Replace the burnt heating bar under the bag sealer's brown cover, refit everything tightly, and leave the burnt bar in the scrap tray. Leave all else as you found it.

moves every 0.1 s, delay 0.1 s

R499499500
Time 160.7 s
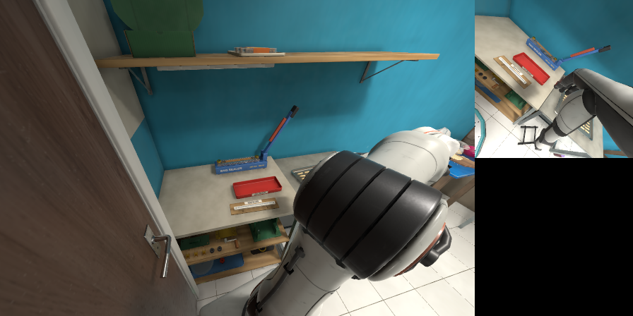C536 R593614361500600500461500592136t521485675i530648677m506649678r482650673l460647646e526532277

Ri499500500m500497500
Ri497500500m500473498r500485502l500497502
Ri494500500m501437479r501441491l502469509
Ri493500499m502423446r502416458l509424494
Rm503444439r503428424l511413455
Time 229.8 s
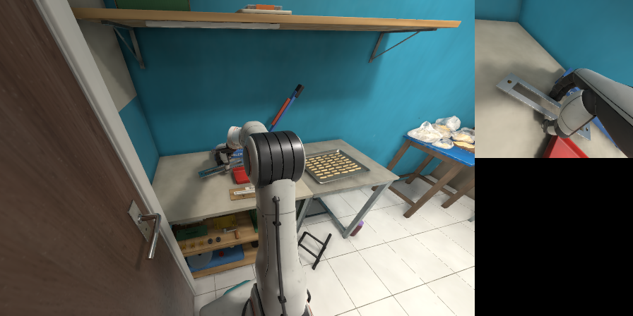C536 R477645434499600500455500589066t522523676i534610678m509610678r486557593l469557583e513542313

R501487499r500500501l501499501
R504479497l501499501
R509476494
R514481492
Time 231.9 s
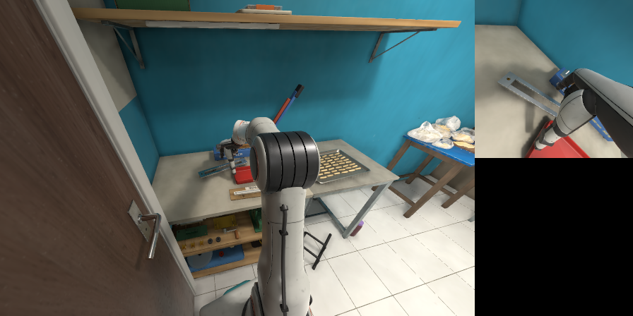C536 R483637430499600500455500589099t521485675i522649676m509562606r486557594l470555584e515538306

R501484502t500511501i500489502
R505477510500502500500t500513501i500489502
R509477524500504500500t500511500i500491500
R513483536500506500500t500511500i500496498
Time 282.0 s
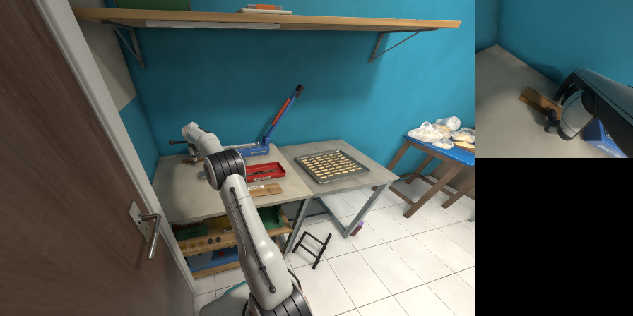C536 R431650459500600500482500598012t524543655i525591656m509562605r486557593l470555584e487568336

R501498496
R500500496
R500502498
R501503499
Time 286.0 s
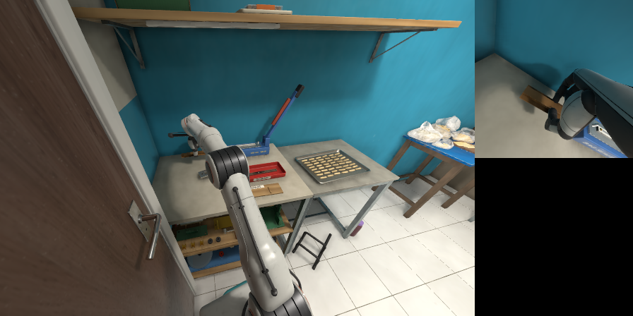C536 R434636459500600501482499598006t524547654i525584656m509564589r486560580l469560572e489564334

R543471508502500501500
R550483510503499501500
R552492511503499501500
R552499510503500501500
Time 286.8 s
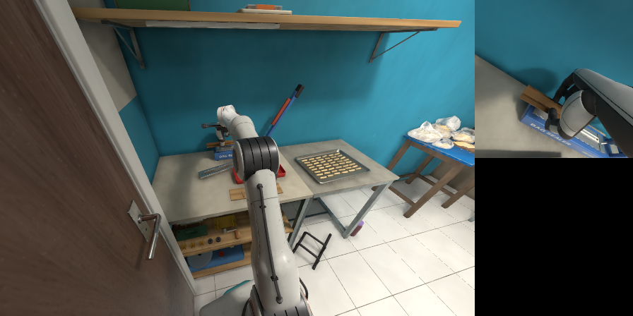C536 R475626468498599510481489598006t524547654i525584656m509564589r486560580l469560572e507553329

R551501510503500500500
R545502508503500500500
R535504506503500501500
R521508504
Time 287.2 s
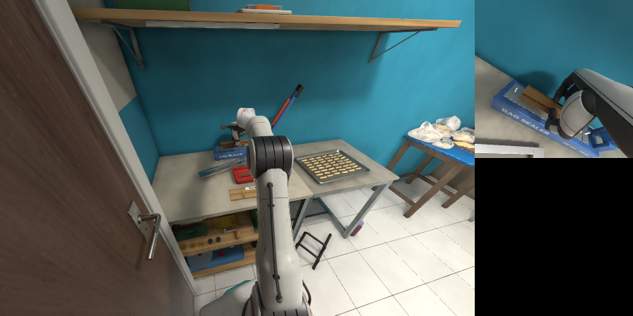C536 R496627472496599515481485597006t524547654i525584656m509564589r486560580l469560572e515553330

R509510501
R502507500
R501502499
hold
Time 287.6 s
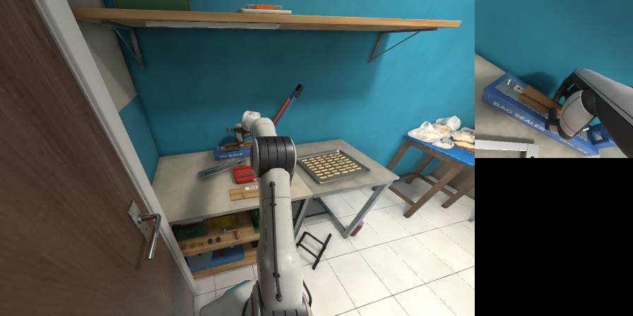C536 R500631473496599515481484597006t524547654i525584656m509564589r486560580l469560572e517553330

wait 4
R499499499
hold
hold
hold
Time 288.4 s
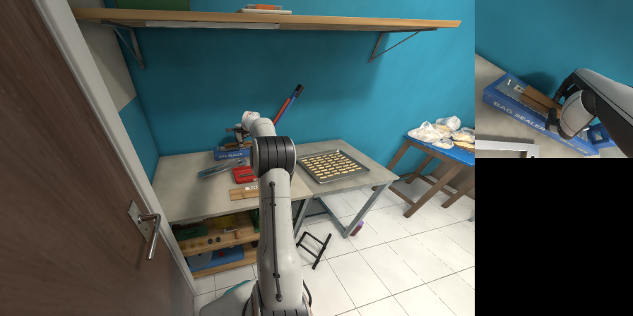C536 R500631473496599516481484597006t524547654i525584656m509564589r486560580l469560572e517553330

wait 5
R500500499
R500502499
R501504499500501499500
R501505499
R500504499
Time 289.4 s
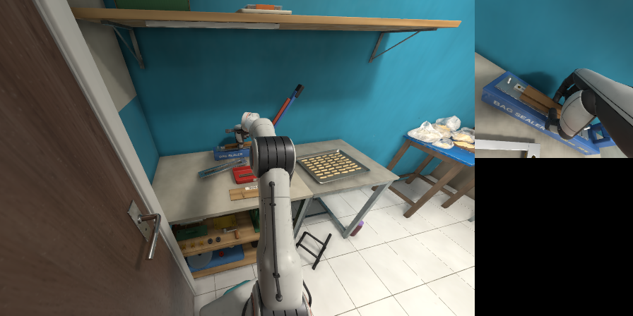C536 R500633473497599516481484597006t524547654i525584656m509564589r486560580l469560572e517554331

R499503500
R499501502
R499499503
R499499502
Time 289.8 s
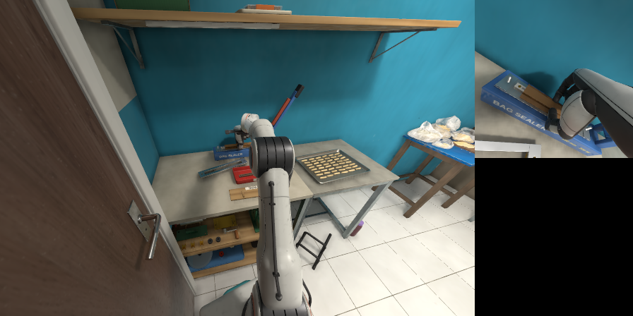C536 R500634474497599515482484597006t524547654i525584656m509564589r486560580l469560572e517554331

R499500502497500500500
R500501502494500499500
R500502501493500498500
R500501500493500498500
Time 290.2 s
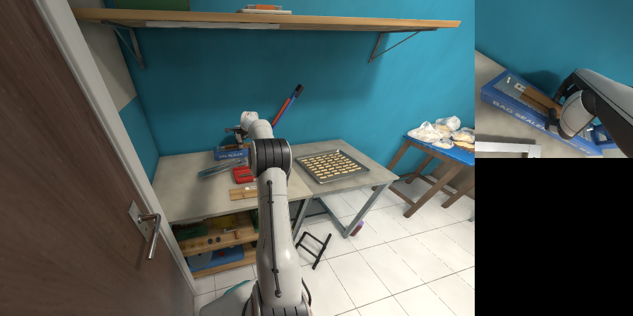C536 R500635474498600509482491598006t524546654i526584656m509564589r486560580l469560572e517557334

R500501500494500499500
R500501500495500499500
R500500499
hold
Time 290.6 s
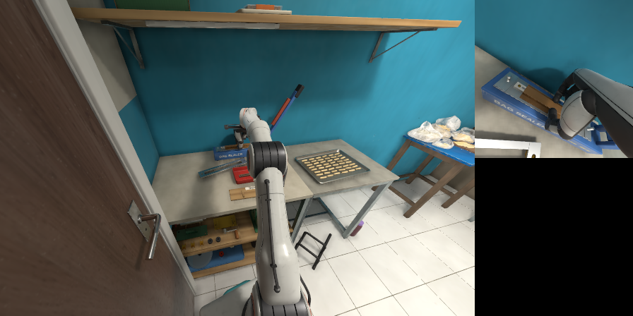C536 R500636474500600501482499598006t524546654i526584657m509564589r486560580l469560572e516562339

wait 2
Rt501507497i501494497
Rt500501500i500499500
Rt500499500i500501500
Rt500498500i500502500
Rt500498500i500502500
Rt500497500i500502500
Rt500496500i499503500
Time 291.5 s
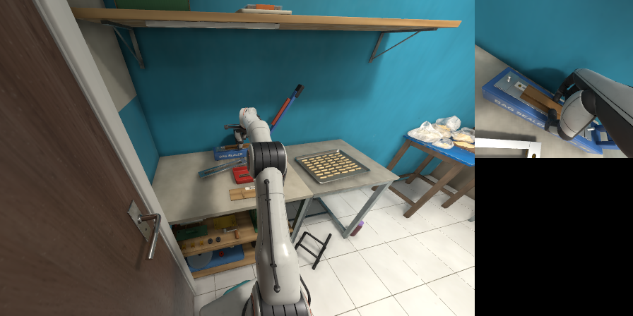C536 R500636474500600501482499598010t524544654i525587657m509564589r486560580l469560572e516562339

Rt500498500i499503500
Ri499503500
Rt500501500i500502500
hold
Ri500499500r501500500l499500500
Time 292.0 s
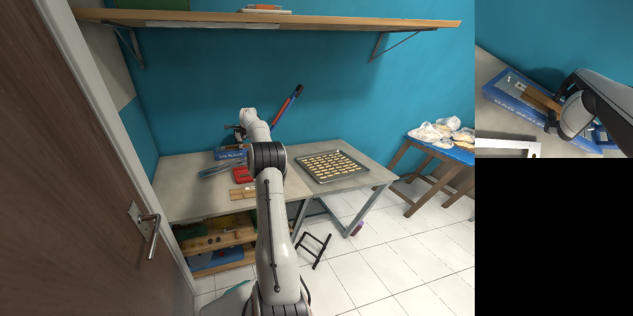C536 R500636474500600501482499598014t524542654i525590657m509564589r486560580l468560572e516562339

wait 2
R500491499
R499482498r499500500l501500500
R497474493i500501500m500498507r499497504l502498504
R494474488m500497510r499498509l502497507
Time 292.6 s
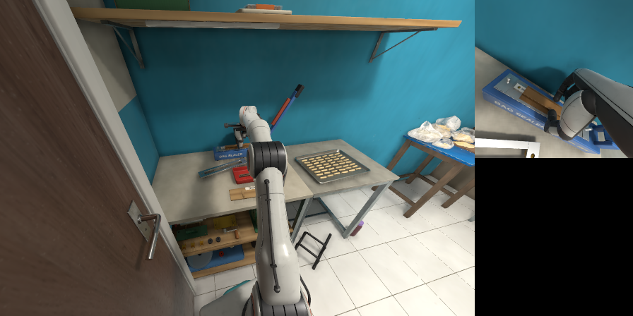C536 R499632474500600501482499598013t524542654i525589657m509564589r486560580l468560572e516562339

R492481484m500499512r500500507l501498505
R492490484m500500509r500499504l501497505
R495496490m500501506r500500503l501498504
Rl501498504
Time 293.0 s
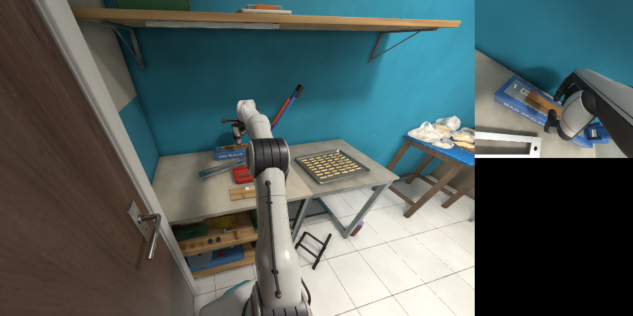C536 R496624468500600501482499598012t524542654i525590657m509562602r486558588l469556579e515556333

R500500499m500500502r500500503
Rr500500503l500500502
hold
Rt500496506i499506508m499500506
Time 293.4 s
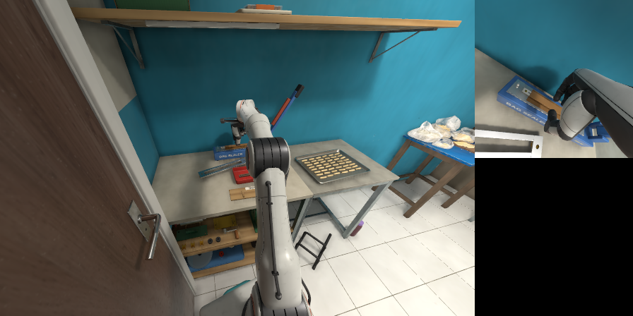C536 R496624468500600501482499598012t524542654i525591657m509561605r486558592l470555583e515555333

Rt500481518i497524519m498507531r500500501
Rt500460522i504543521m497538561
Rt499454515i507543512m499572564l501501501
Rt498462503i506529501m502572539r500499501
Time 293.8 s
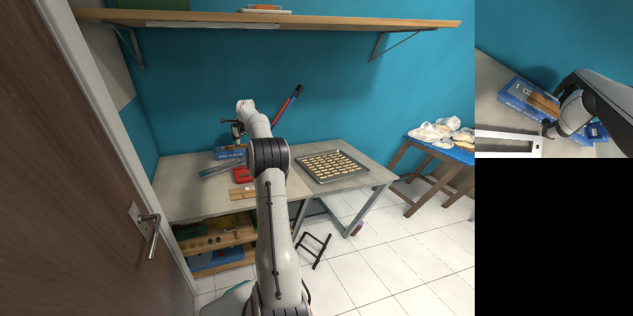C536 R496624468500600501482499598068t524514676i525626679m507580654r486558593l469555584e515556333

Rt498481498i506512498m502549512
Rt498491498i504506498m502524500
hold
hold
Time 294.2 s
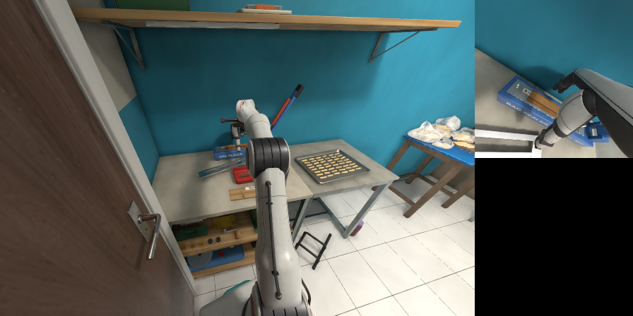C536 R496624468500600501482499598135t522486676i532642679m509644679r486557594l470556585e515556333

hold
R495499490500497500500t500502501i501500500m500497500
R490499480500495500500t500508502i501494500m500491500
R484498470500493500500t500512501i501491499m500488500
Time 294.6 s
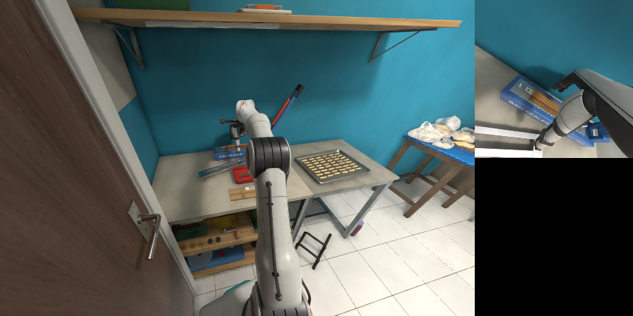C536 R494624465500600501479499598136t521485675i533643679m509647678r486557594l470556585e515554331

R480498463500491500500t500513501m500488500
R478498459499490500500i500492499m500488500
R478500457499490500500i500489500m500488500
R477505457499490500500t500503498i500487500m500488500
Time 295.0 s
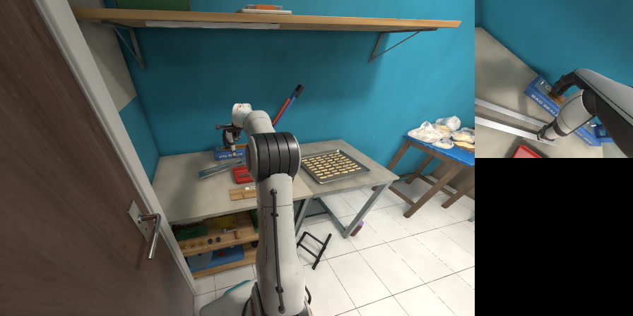C536 R486624449500600501466499594110t521500678i534632678m509631678r486557594l470556585e514545320

R479511461499490500500t500508499i500487500m500488500
R485520471498493500500t500511500i500487500m500488500
R492525483498496500500t500512500i500489500m500489500
R497523493t500512500i500495500m500495500
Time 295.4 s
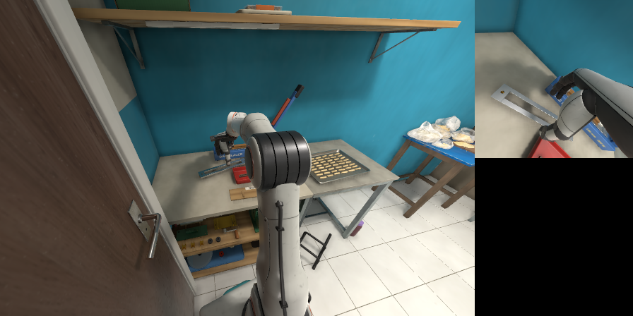C536 R478631435501600501455500589085t521509677i534615678m509616678r486557594l470556585e513540309

R499515498t500511500i500497500m500496500
R500507499500500501500t500501500i500498500
Rt500505500i499495500m500494499r500501498l500500498
Rt500503500i500500501m500499500r500501500l500499500
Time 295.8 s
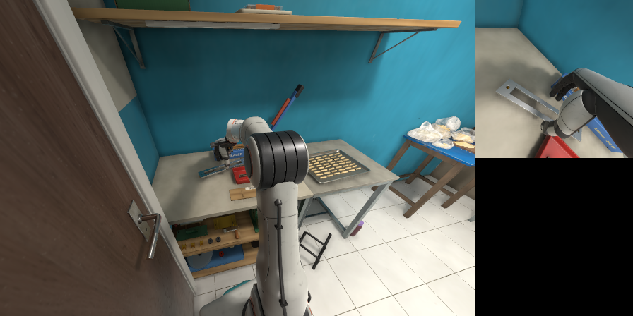C536 R477637434500600500454500589070t521519677i534610678m509611678r486557594l470556585e513540310

Rt500507500i500498500m500498500r500500499l500500499
Rt500502500i500502500m500502501r500500501l500500501
Rm500502500
Rt500499500i500502500
hold
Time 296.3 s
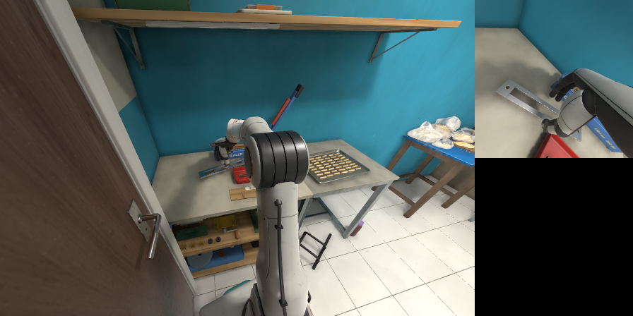C536 R477637434500600500454500589065t521523677i533610678m509610678r486557594l470555584e513540310

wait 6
R500504499
R501510500
R501516500
R501516501500501500500
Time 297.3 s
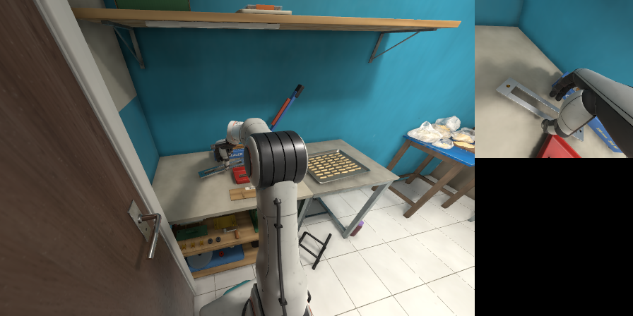C536 R477639434500600500454500589066t521523677i533610678m509611678r486557594l470555585e513541311

R500513500
R500507499
R500503499
hold
